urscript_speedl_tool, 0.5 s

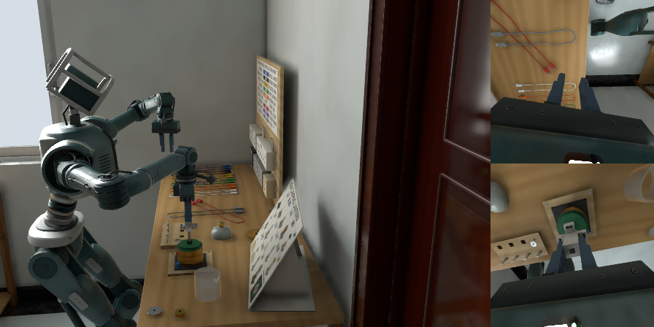R -196 628 1502, 0 100 0, 10 0 -99, 24. L -335 524 1988, 0 100 0, -99 0 14, 27. Base. Camera 805, 0 29 96, 100 1 0

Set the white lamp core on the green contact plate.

speedl(in_tool([0.000, 0.000, 0.028, 0.00, 0.00, 0.00]), a=5) # right
rq_move(214) # right
speedl(in_tool([0.000, 0.000, 0.000, 0.00, 0.00, 0.00]), a=5) # left
rq_move(193) # left
set_base([0.000, 0.000, 0.000])
